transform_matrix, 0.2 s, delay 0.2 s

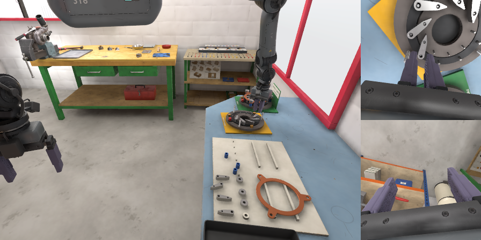R 307 -243 259, 0 0 -100, 0 100 0, 94. L -46 699 89, 0 0 -100, -88 -47 0, 17. Base. Camera 753 -5 613, -82 25 -52, 30 95 -1
right matrix: -1.000 0.001 -0.001 0.307 0.001 1.000 0.000 -0.243 0.001 0.000 -1.000 0.259; gripper: 0.094
left matrix: 0.469 -0.883 -0.002 -0.046 -0.883 -0.469 0.003 0.699 -0.003 0.000 -1.000 0.089; gripper: 0.017
base: 0.000 0.000 0.000

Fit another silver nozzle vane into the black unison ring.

left matrix: 0.754 -0.656 0.002 0.007 -0.656 -0.754 0.003 0.633 -0.001 -0.003 -1.000 0.102; gripper: 0.029
